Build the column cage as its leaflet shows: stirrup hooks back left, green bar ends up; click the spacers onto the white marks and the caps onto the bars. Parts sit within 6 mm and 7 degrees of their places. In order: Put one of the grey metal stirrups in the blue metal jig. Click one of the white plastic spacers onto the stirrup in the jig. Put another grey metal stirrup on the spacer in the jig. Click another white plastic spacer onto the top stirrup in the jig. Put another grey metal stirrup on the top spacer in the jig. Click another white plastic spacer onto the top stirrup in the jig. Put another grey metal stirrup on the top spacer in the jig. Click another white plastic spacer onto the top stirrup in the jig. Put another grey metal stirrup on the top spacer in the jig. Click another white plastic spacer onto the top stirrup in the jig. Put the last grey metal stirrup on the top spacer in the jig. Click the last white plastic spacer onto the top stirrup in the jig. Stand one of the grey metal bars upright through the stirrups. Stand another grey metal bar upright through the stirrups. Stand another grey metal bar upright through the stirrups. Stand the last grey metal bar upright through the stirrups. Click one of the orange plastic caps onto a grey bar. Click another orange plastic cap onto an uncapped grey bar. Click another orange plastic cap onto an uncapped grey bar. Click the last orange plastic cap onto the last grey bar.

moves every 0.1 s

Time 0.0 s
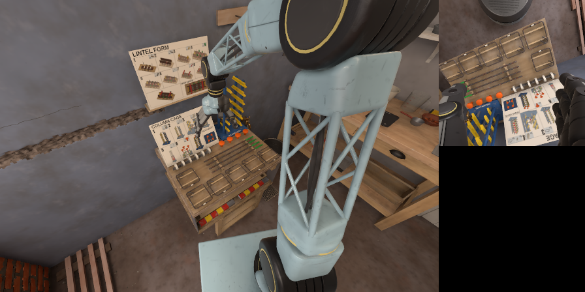C547 R496634405500600500401500484152t500408676i530590678m500590678r470590678e536509312

hold
R500498500
R500492500e500492500
R500484500e500484500
R500477500e500478500
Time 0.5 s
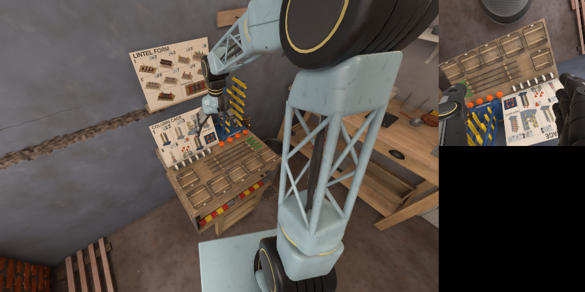C547 R496634405500600500401500484152t500408676i530590678m500590678r470590678e536508311

R500473500e500477498
R500473500e500477498
R500477500e500478500
R500479500e500478500
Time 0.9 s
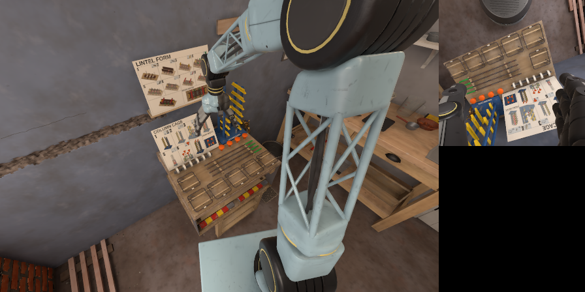C547 R496632405500600500401500484152t500408676i530590678m500590678r470590678e536508311

R500479500e500478501
R500478500e500478500
R501479500e500478500
R501479500e500478500
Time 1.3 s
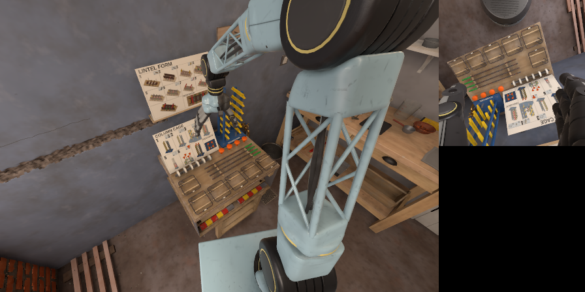C547 R496632405500600500401500484152t500408676i530590678m500590678r470590678e536508311

R500481500e500478501
R500486500e500481503
R500494500
hold
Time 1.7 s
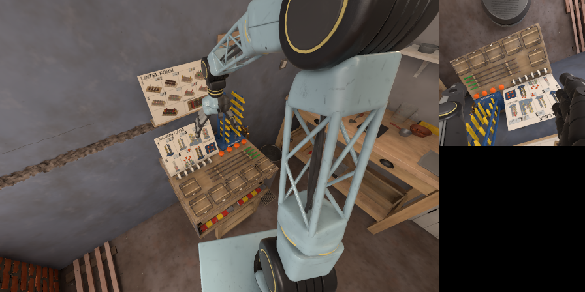C547 R496634405500600500401500484152t500408676i530590678m500590678r470590678e536509312

hold
hold
hold
hold
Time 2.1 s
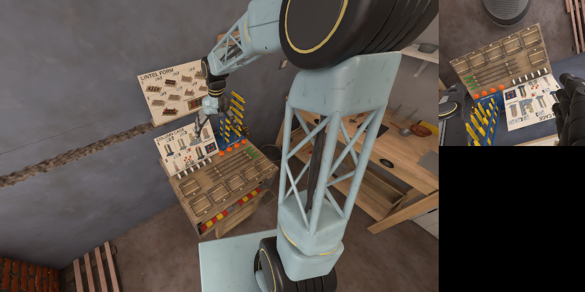C547 R496634405500600500401500484152t500408676i530590678m500590678r470590678e536509312

B500500496
B500500489
B500500479
B500500471
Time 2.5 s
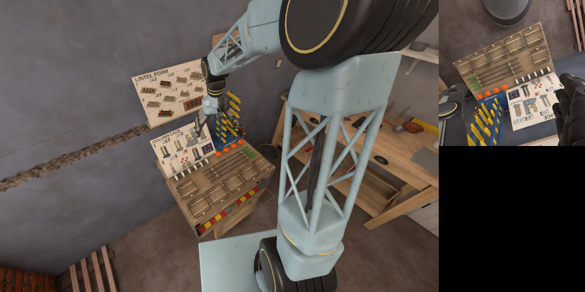C547 R496634405500600500401500484152t500408676i530590678m500590678r470590678e535509311

B500500463
R501500500 B500500456
B500500448
R502500500 B500500442
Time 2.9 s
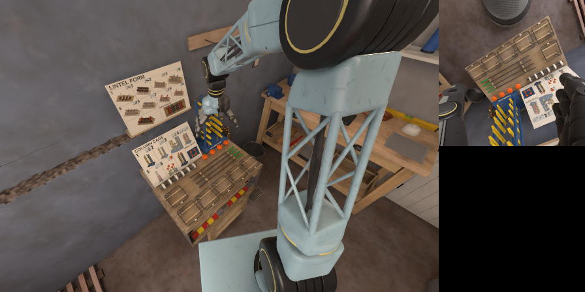C547 R496634405500600500401500484152t500408676i530590678m500590678r470590678e535509311

B500500436
R501499500 B500500431
R501499500 B500500427
B500500423
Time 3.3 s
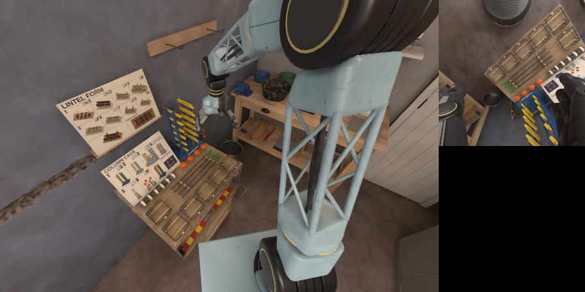C547 R496634405500600500401500484152t500408676i530590678m500590678r470590678e536509311

B500500420
B500500418
B500500418
B500500418
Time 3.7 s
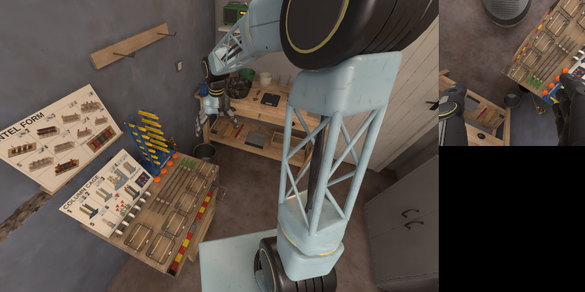C547 R497634405500600500401500484152t500408676i530590678m500590678r470590678e534509311

B500500419
B500500421
B500500424
B500500427
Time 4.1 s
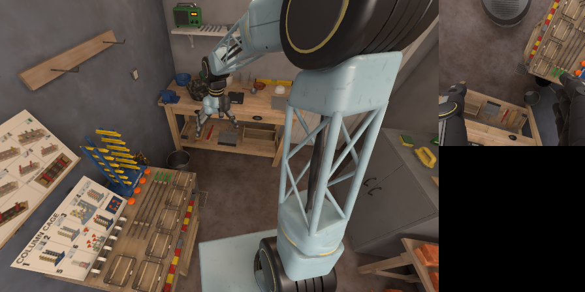C547 R496634405500600500401500484152t500408676i530590678m500590678r470590678e534509311

B500500431
B500500437
B500500443
B500500450
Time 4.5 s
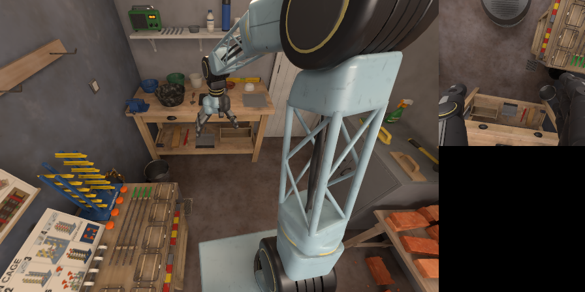C547 R496634405500600500401500484152t500408676i530590678m500590678r470590678e535509311

R499500500 B500500457
B500500465
B500500473
R499500499 B500500481
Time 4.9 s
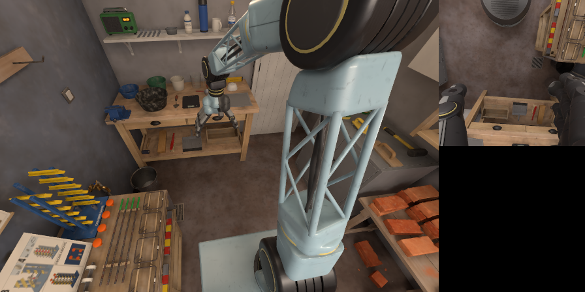C547 R496634405500600500401500484152t500408676i530590678m500590678r470590678e535509311

B500500490
R499499499 B503500497
B512500500
R499500501 B526500501
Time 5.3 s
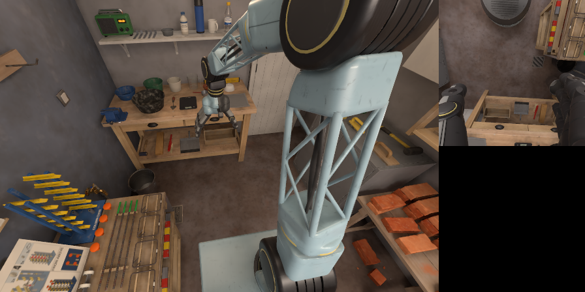C547 R496633405500600501401500484152t500408676i530590678m500590678r470590678e536508311

B539500501
B550500501
B558500501
B564500501
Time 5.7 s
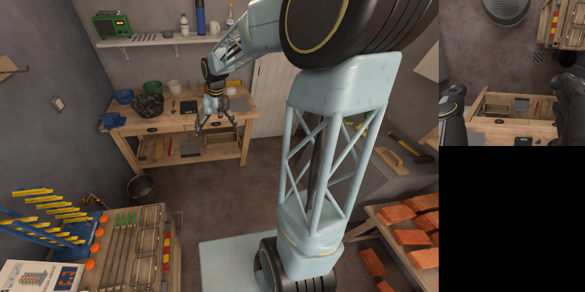C547 R496634405500600500401500484152t500408676i530590678m500590678r470590678e536509309

B566500501
B564500501
B559500501
B552500501
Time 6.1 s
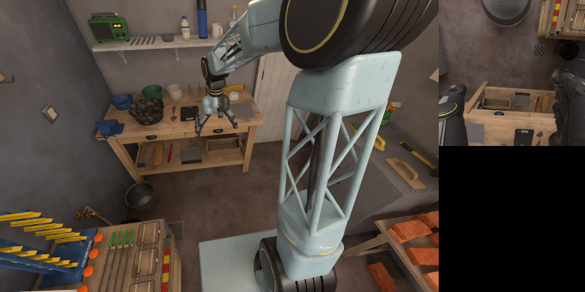C547 R496634405500600500401500484152t500408676i530590678m500590678r470590678e536509309

B542500501
B529500500
B514500500
B504500502
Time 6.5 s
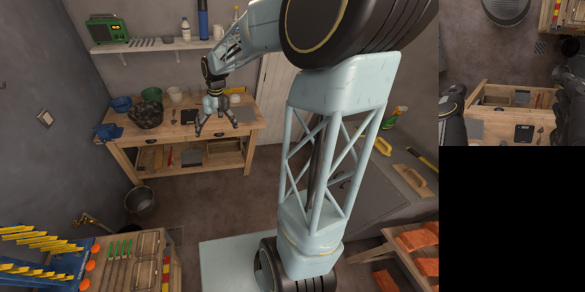C547 R496634404500600500401500484152t500408676i530590678m500590678r470590678e536509311

B499500506
B499500512
B500500519
B500500526
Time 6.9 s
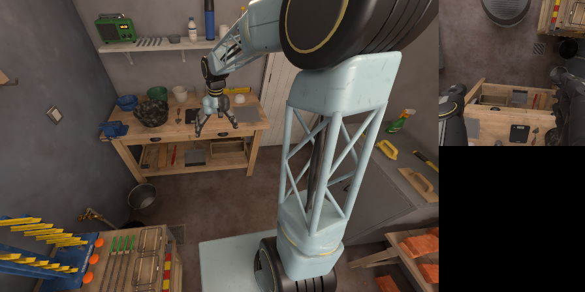C547 R496634405500600500401500484152t500408676i530590678m500590678r470590678e536509311

R499500499 B500500531
B500500537
B500500542
B500500548
